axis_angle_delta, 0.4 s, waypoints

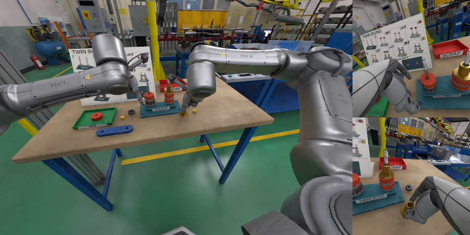R 554 -200 64, 27 26 -93, 70 -72 1, 9, tips 16 32 134, 17 66 135, 7 49 68, -11 47 60. L 647 -9 114, 8 -27 -96, -97 -26 -1, 46, tips 12 -8 134, 16 -94 135, 6 -47 80, -11 -44 71. Base. Camera 137 -27 372, 74 -24 -63, -30 -95 0

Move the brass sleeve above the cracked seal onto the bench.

right position: -0.3 -0.1 -3.0; rotation: -0.53 0.83 -0.18 0.3; gripper: 0.0; thumb: 0.2 2.1 -0.7; index: 0.3 -1.9 -0.7; middle: 0.0 0.0 0.0; ring: 0.0 0.0 0.0
left position: 2.6 -3.8 1.2; rotation: -0.59 -0.17 0.79 8.8; gripper: 4.6; thumb: 0.0 0.0 0.0; index: 0.0 0.0 0.0; middle: 0.0 0.0 0.0; ring: 0.0 0.0 0.0
base: 0.0 0.1 0.0
